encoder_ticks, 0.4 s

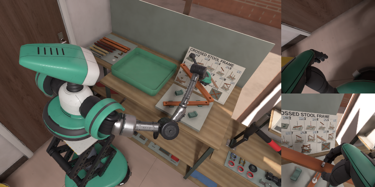R joints 73 51 -23 83 47 -92 47, 622 -408 1119, 19 27 -94, 82 -57 0, 24, tips 14 23 124, 23 62 125, 8 62 126, -10 43 56, -22 42 51. L joints -8 10 5 22 12 -19 97, -5 334 321, 5 -47 -88, 40 -80 45, 96, tips 15 12 123, 21 -106 124, 4 -106 125, -13 -107 122, -28 -104 102. Torso joints 233. Base. Camera -204 -570 1829, 54 38 -75, 63 -77 6
2874,2626,1784,2991,2587,996,2582,24,14,23,124,23,62,125,8,62,126,-10,43,56,-22,42,51,1963,2161,2099,2302,2189,1828,3148,96,15,12,123,21,-106,124,4,-106,125,-13,-107,122,-28,-104,102,233,0,0,2048

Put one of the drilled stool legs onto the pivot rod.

2760,2665,1795,3042,2604,1076,2616,9,18,60,110,21,44,118,5,44,117,-10,44,56,-21,42,51,1955,2161,2100,2317,2186,1823,3152,96,15,12,123,21,-106,124,4,-106,125,-13,-107,122,-28,-104,102,232,0,0,2048
